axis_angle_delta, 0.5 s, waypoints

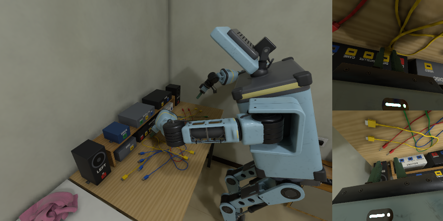R 482 -412 165, 49 -1 -87, -1 100 -1, 33. L 654 86 36, 52 0 -86, 0 100 0, 19. Base. Camera 166 805 706, 41 -78 -48, -89 -46 -1

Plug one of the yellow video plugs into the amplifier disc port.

right position: 0.0 0.0 0.0
left position: 1.9 0.0 0.0; gripper: 0.0
base: 0.0 0.0 0.0
